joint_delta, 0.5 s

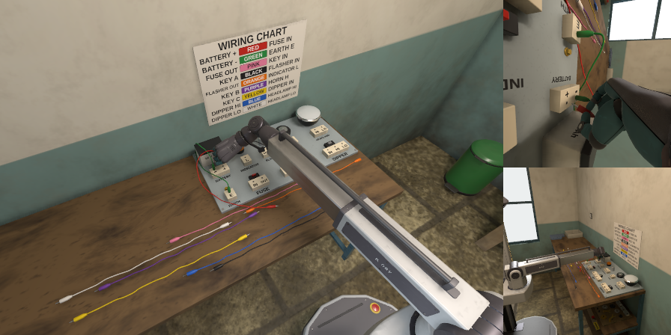R joints -12 91 310 55 -73 -138, 874 329 75, 61 41 -68, -56 83 0, 0, tips 19 37 104, 19 57 104, 7 33 70, -8 28 64, -17 31 56. Torso joints 506. Base. Camera 158 450 841, 61 -23 -76, -39 -92 -3

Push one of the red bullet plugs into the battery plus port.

R500485481538553404500t500505497i501496498m500500499r500500499l501500501 B500500500
